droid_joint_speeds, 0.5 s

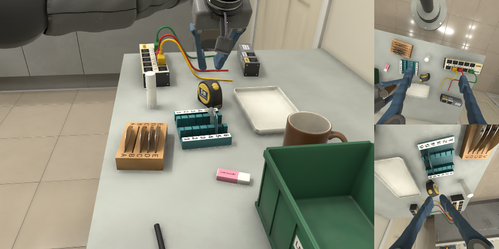R joints 62 16 -54 56 102 -89 -25, 690 -50 151, 10 49 -86, -98 19 -1, 18. L joints 88 26 -81 86 128 -121 90, 579 110 296, 0 0 -100, 18 98 0, 124. Camera 425 -655 412, 28 79 -54, 94 -33 1

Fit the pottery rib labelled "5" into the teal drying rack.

[0.00, 0.00, 0.00, 0.01, 0.00, -0.01, 0.01, 0.85, 0.00, 0.00, 0.00, 0.00, 0.00, 0.00, 0.00, 0.00]
